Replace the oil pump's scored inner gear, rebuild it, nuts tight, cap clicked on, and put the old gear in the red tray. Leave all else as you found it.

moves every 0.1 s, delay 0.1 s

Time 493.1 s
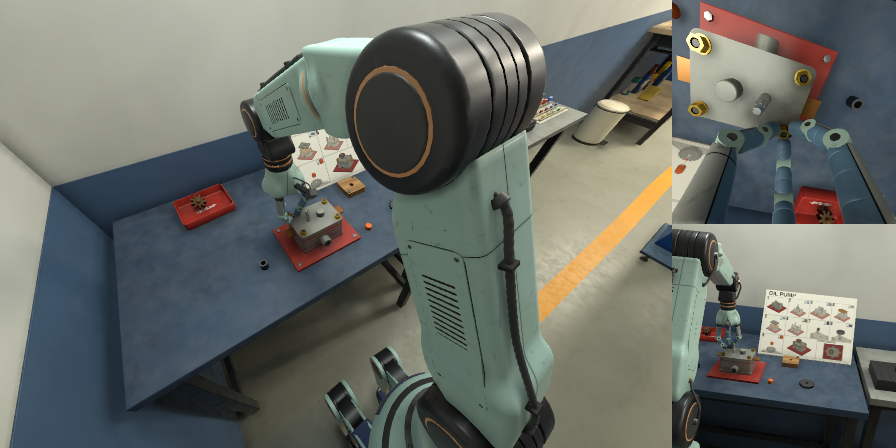C550 R472614359503600500405503470013t500486647i513507647m487507647e519520295

R500501500501558499500t500519489i478487484m524486483
R500500500501558499500t500517490i480489486
R500501499502559499500t500515491i482491488m522487485
R501503499501559499500t500510494i484491489m518490488
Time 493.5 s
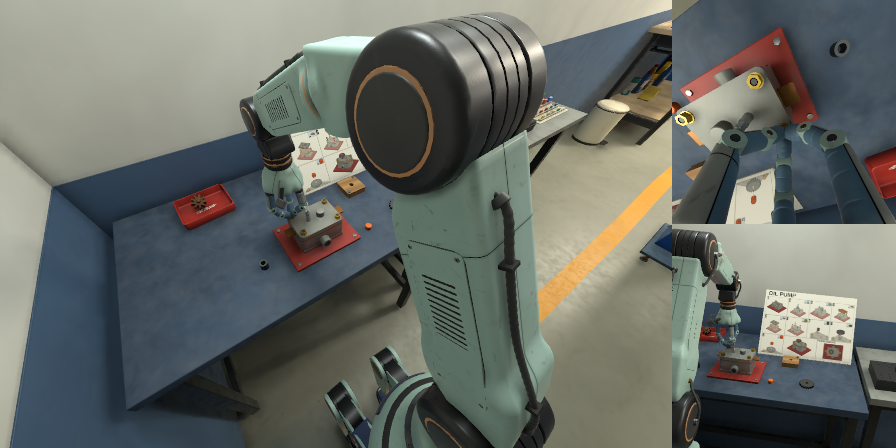C550 R472613359503600499413503548000t500493643i507504644m493504644e519520296

R501503499501559500500t500511494m519489487
R500503499501559500500m518489487
R500504498501559499500t500510494
R500504499501555499500t500510494i483493489m516488488
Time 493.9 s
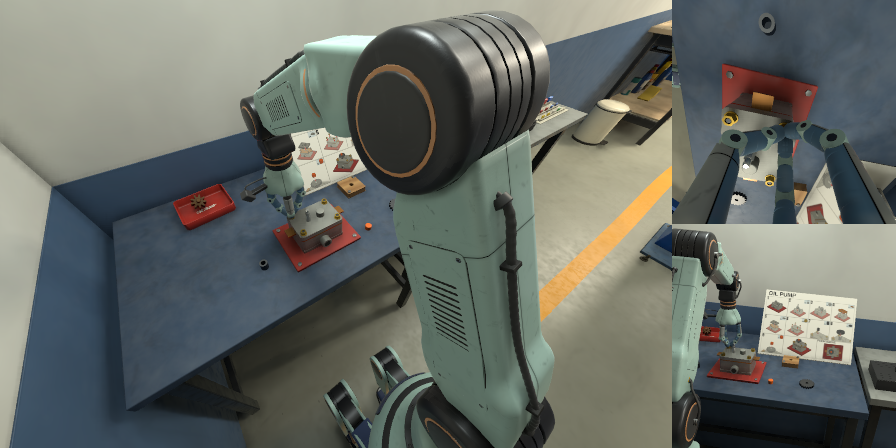C550 R472613359503600500472501596001t500493644i509503644m493506645e519520295

R500504499501535500500t500509495i483494490m514487489
R500504499500512500500t500508496i484495491
Ri484496491m512487490
Rt500507496
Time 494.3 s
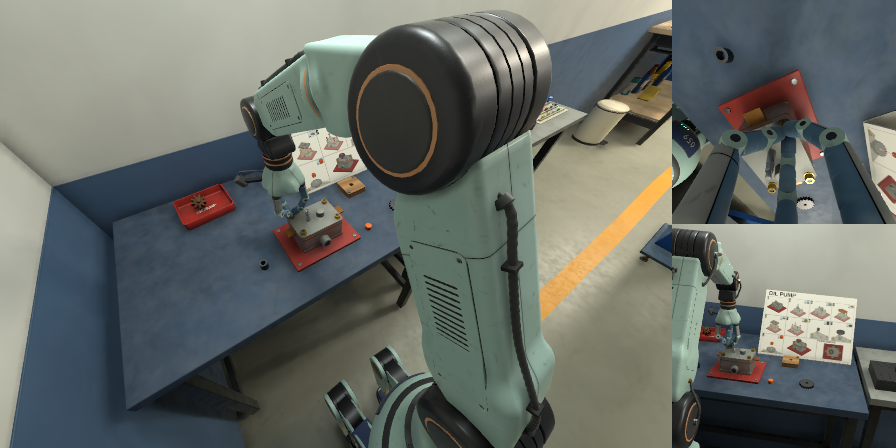C550 R472613359503600500535499594003t500493643i511501644m495509645e519520295

Ri485495492m512489491
R500502499t500503498i490498495m507492494
R500499499t500494501i499503499m498498499
R500497499500492500500t500489503i505507502m491502501
R499495499500485500500t500489503i506508502m489502502
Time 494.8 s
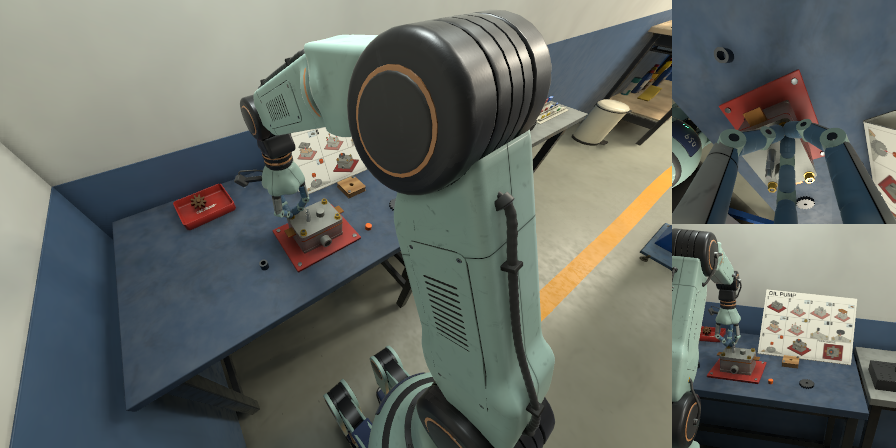C550 R472613359503600499533500594004t500490644i510503644m494508644e519520295

R500497500499482500500m491501502
R500501501499482500500i503502501
R500505500499483500500
R500508499500484500500
